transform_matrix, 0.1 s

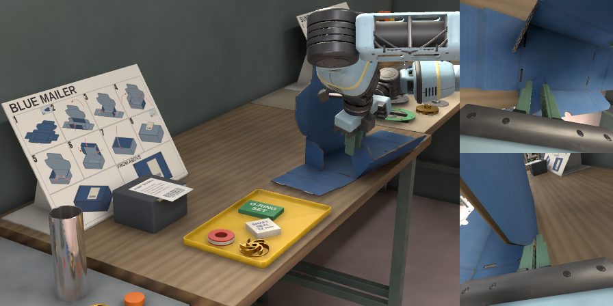R 521 -166 835, 13 91 -40, 99 -14 0, 3. L 426 62 857, 16 -33 -93, -22 -93 30, 17. Base. Camera -187 1602 1436, 50 -79 -34, -85 -53 0
right matrix: 0.057 0.990 0.129 0.521 0.392 -0.141 0.909 -0.166 0.918 -0.001 -0.396 0.835; gripper: 0.003
left matrix: 0.962 -0.217 0.164 0.426 -0.153 -0.930 -0.335 0.062 0.225 0.297 -0.928 0.857; gripper: 0.017
base: 0.000 0.000 0.000

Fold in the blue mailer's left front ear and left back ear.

right matrix: 0.054 0.990 0.131 0.520 0.395 -0.141 0.908 -0.165 0.917 0.003 -0.398 0.833; gripper: 0.000
left matrix: 0.883 -0.206 0.422 0.434 -0.130 -0.971 -0.201 0.082 0.451 0.122 -0.884 0.888; gripper: 0.057
